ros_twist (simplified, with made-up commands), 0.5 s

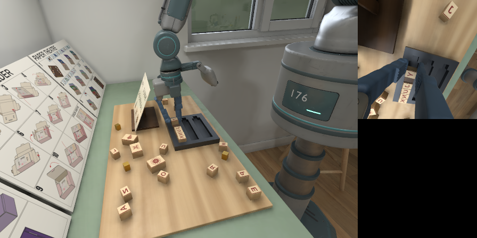R 476 -257 45, -7 3 -100, -95 32 8, 23. Base. Camera 768 242 381, -44 -74 -51, -84 53 -4

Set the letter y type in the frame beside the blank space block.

twist: {linear: {x: -0.003, y: 0.014, z: -0.011}, angular: {x: -0.05, y: -0.13, z: 0.00}}
gripper: {position: 0.014}
cmd_vel: {linear: {x: 0.000, y: 0.000}, angular: {z: 0.000}}
